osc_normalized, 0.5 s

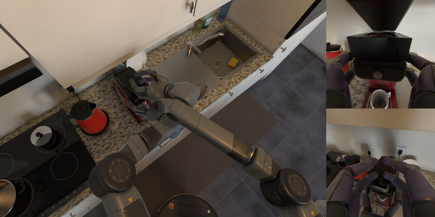R 754 445 1351, 38 82 -44, 91 -42 -1, 13, tips 22 -16 176, 22 16 176, -22 16 176, -22 -17 176. L 768 457 1191, 63 78 -5, 78 -63 0, 106, tips 22 63 176, 22 -62 176, -22 -62 176, -22 64 176. Camera 343 283 2047, 39 4 -92, 13 -99 2

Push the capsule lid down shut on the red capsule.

[0.005, 0.002, -0.242, -0.104, 0.040, 0.001, 0.82, 0.000, 0.000, 0.000, 0.000, 0.000, 0.000, 0.000, 0.000, 0.000, 0.000, 0.000, 0.000, 0.000, 0.000, 0.000, 0.000, 0.000, 0.000, -0.21, 0.000, 0.000, 0.000, 0.000, 0.000, 0.000, 0.000, 0.000, 0.000, 0.000, 0.000, 0.000]
